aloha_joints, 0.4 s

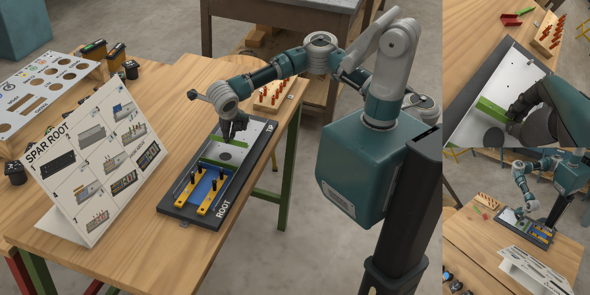R joints 95 4 -100 90 77 -104 144, 503 83 76, -6 11 -99, 51 -85 -12, 0, tips 15 38 124, 24 51 126, 7 52 125, -10 42 58, -22 41 52. Torso joints 691. Base. Camera -437 768 1013, 63 -44 -64, -58 -82 0
[1.659, 0.069, -1.754, 1.573, 1.352, -1.819, 2.509, 0.00, 0.015, 0.038, 0.124, 0.024, 0.051, 0.126, 0.007, 0.052, 0.125, -0.010, 0.042, 0.058, -0.022, 0.041, 0.052, 0.691, 0.000, 0.000, 0.000]

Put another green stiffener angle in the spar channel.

[1.645, 0.090, -1.749, 1.575, 1.349, -1.803, 2.524, 0.00, 0.016, 0.045, 0.121, 0.022, 0.047, 0.124, 0.006, 0.048, 0.123, -0.011, 0.042, 0.058, -0.021, 0.041, 0.052, 0.691, 0.000, 0.000, 0.000]
